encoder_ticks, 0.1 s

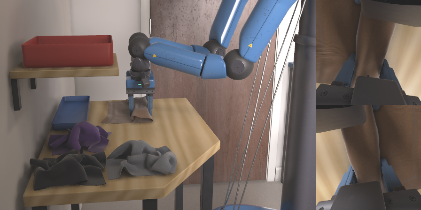R joints -16 16 90 5 -104 -68, 515 -73 16, 1 9 -100, 100 -8 0, 52. L joints -19 19 85 5 -103 -75, 523 44 15, -1 -8 -100, -100 8 0, 52. Torso joints 681. Base. Camera 638 1354 402, -13 -96 -27, -99 13 0
1868,2230,3073,2106,863,1270,52,1831,2265,3019,2101,872,1199,52,681,0,0,2048

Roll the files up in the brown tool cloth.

1868,2230,3072,2106,864,1270,48,1831,2266,3020,2101,871,1199,48,681,0,0,2048
